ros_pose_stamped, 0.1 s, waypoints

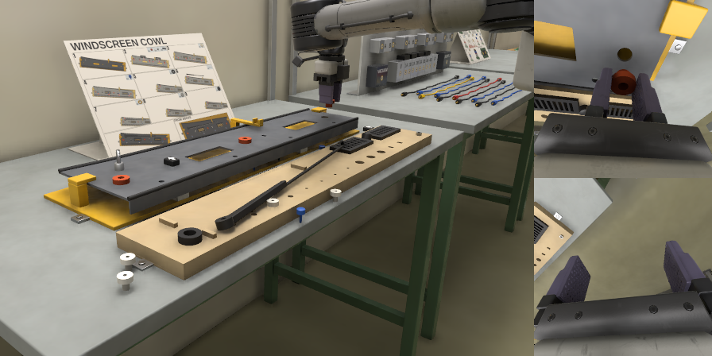R 567 -256 319, 0 0 -100, 0 -100 0, 94. L 642 193 80, -1 -1 -100, 49 -87 0, 28. Base. Camera -566 878 344, 87 -36 -34, -38 -93 2
right_pose: {position: {x: 0.5667, y: -0.2557, z: 0.3190}, orientation: {x: 1.000, y: 0.000, z: 0.000, w: 0.001}}
right_gripper: {position: 0.0940}
left_pose: {position: {x: 0.6418, y: 0.1934, z: 0.0795}, orientation: {x: 0.967, y: 0.256, z: -0.004, w: 0.002}}
left_gripper: {position: 0.0282}
base: {forward: 0.0000, left: 0.0000, turn_left: 0.000}

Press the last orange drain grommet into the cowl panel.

right_pose: {position: {x: 0.5660, y: -0.2560, z: 0.3188}, orientation: {x: 1.000, y: 0.000, z: 0.000, w: 0.000}}
left_pose: {position: {x: 0.6498, y: 0.1982, z: 0.0772}, orientation: {x: 0.968, y: 0.251, z: 0.002, w: 0.000}}
left_gripper: {position: 0.0000}
base: {forward: -0.0003, left: 0.0005, turn_left: 0.001}
